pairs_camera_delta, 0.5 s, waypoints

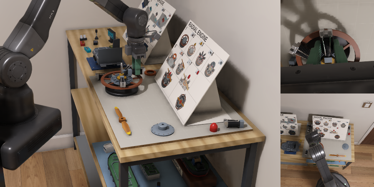R -16 -96 1872, 0 90 44, 32 42 -85, 25. Base. Camera 836, 1 -90 -44

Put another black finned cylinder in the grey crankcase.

position x=-1 y=+7 z=+5 rotation rx=+0.0 ry=+0.1 rz=+0.0 grip=-8
